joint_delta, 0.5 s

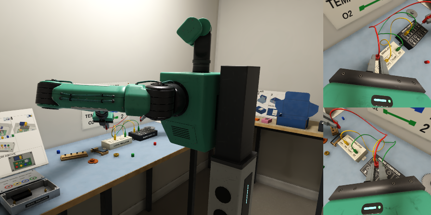R joints 94 62 -109 106 94 -30 -11, 642 -251 135, 46 53 -71, 77 -64 1, 11. L joints 92 36 -107 103 67 -35 29, 662 38 132, 44 -52 -73, -77 -64 -1, 11. Torso joints 638. Base. Camera -435 855 504, 62 -76 -18, -77 -64 3

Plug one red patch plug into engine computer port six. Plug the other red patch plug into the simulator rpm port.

R461520466535412571556489 L439520508543373504582489 T498 B500500500
